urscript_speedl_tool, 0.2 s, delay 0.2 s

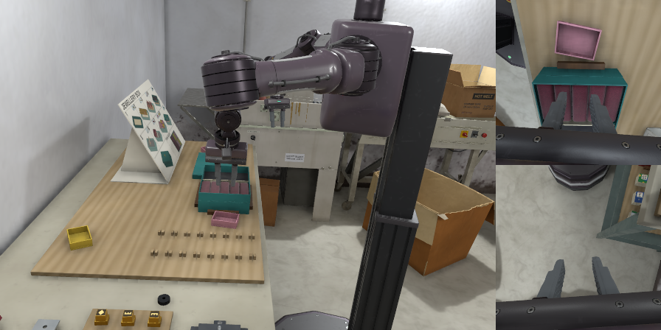R 170 520 1758, 9 96 -28, -95 0 -32, 38. L -34 479 1025, 1 98 18, -100 0 5, 32. Base. Camera 592, 2 38 92, 100 -6 0

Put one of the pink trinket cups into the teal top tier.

speedl(in_tool([0.000, 0.000, 0.000, 0.00, 0.00, 0.00]), a=5) # right
rq_move(168) # right
speedl(in_tool([0.076, -0.021, 0.087, 0.03, 0.19, 0.13]), a=5) # left
rq_move(173) # left
set_base([0.000, 0.000, 0.00])
